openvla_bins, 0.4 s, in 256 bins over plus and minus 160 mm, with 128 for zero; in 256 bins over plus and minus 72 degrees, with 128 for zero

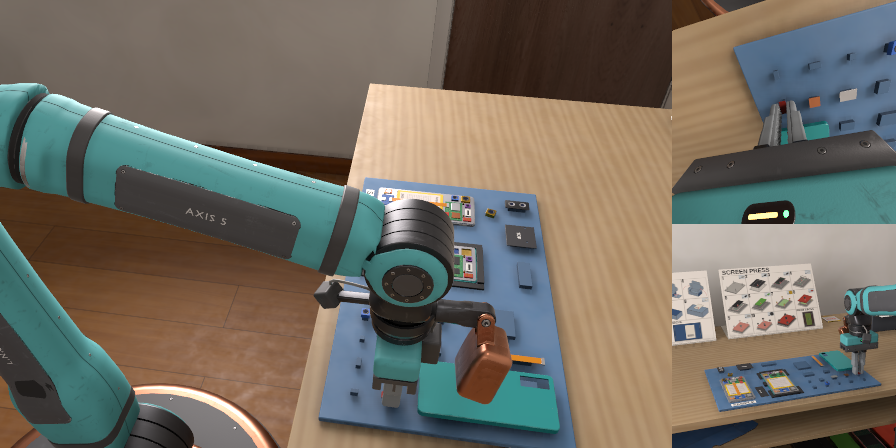R 67 200 763, -2 77 64, 14 -63 76, 10. Camera 666, 2 -77 -64

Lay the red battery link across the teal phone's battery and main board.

128 126 127 128 128 128 15
